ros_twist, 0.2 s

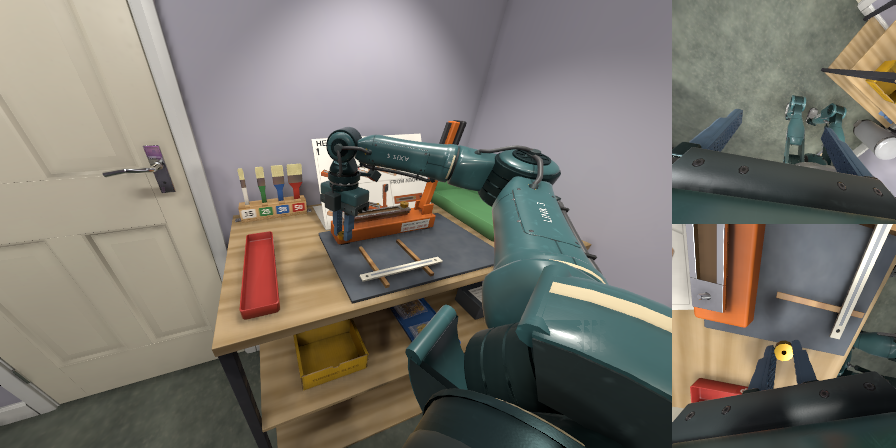R 434 -390 93, 0 0 -100, -100 -4 0, 23. L 309 279 220, 0 0 -100, 0 -100 0, 110. Base. Head -42 29. Camera 96 -61 384, 65 -58 -49, -67 -74 0

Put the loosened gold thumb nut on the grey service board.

right_twist: {linear: {x: -0.008, y: 0.006, z: -0.153}, angular: {x: -0.01, y: -0.02, z: -0.81}}
right_gripper: {position: 0.000}
left_twist: {linear: {x: 0.000, y: 0.000, z: 0.000}, angular: {x: 0.00, y: 0.00, z: 0.00}}
left_gripper: {position: 0.110}
cmd_vel: {linear: {x: 0.000, y: 0.000}, angular: {z: 0.00}}
head: {pan: 0.00, tilt: 0.00}
